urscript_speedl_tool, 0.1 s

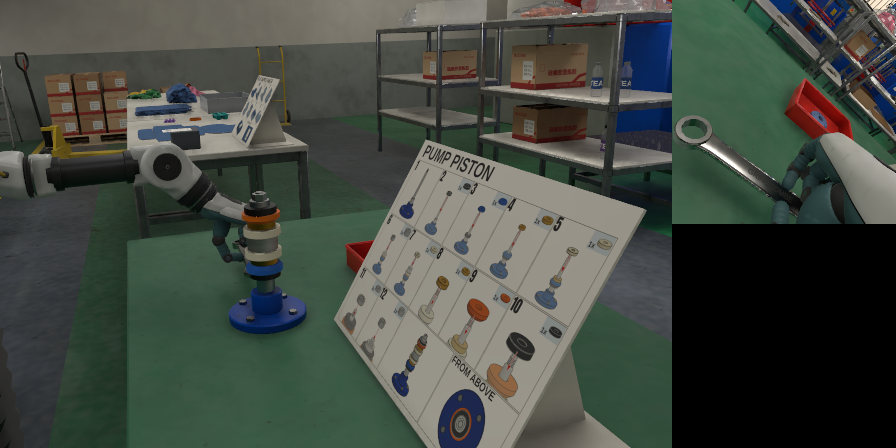R -165 369 1021, 11 99 -3, 95 -10 31, 6, tips 18 32 106, 18 61 108, 7 45 63, -10 43 56, -22 42 51. Base. Camera 1209, -1 29 96, 100 4 0

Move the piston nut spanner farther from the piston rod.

speedl(in_tool([-0.006, 0.001, 0.009, 0.00, 0.00, 0.00]), a=5)
rq_move(255)
set_thumb([0.000, 0.000, 0.000])
set_index([0.000, 0.000, 0.000])
set_middle([0.000, 0.000, 0.000])
set_ring([0.000, 0.000, 0.000])
set_little([0.000, 0.000, 0.000])
set_base([0.000, 0.000, 0.00])
